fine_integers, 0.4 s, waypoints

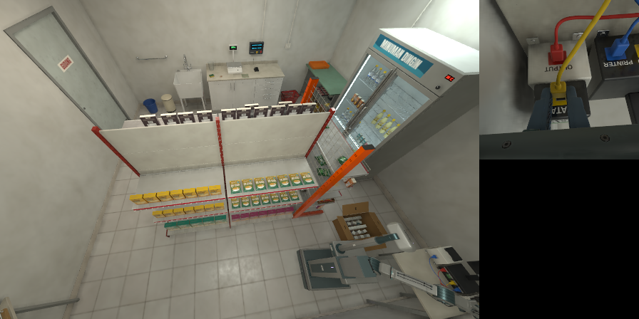R 802 -299 109, 74 8 -67, -10 100 1, 17. Base. Camera -1114 7 1804, 4 57 -82, 100 -4 2
80189,-29896,10932,-1058,23046,638,1675,0,0,0

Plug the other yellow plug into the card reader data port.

80468,-29838,11168,-1055,23040,636,0,-6,0,-2
